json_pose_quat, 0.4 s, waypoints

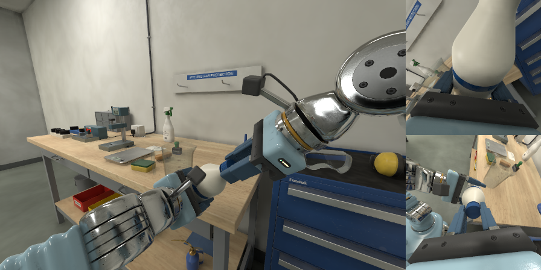R 318 142 1084, 16 75 -65, 89 17 42, 32. L 357 241 995, 97 5 -22, -14 -63 -76, 72. Camera 51 49 1208, 84 50 -21, 51 -86 0
{"right": {"position": [0.318, 0.142, 1.084], "rotation": [0.158, -0.510, -0.750, -0.391], "gripper": 0.032}, "left": {"position": [0.357, 0.241, 0.995], "rotation": [0.287, -0.713, 0.320, -0.554], "gripper": 0.072}}

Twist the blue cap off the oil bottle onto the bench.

{"right": {"gripper": 0.000}, "left": {"position": [0.357, 0.240, 0.995], "rotation": [0.288, -0.712, 0.320, -0.554], "gripper": 0.063}}
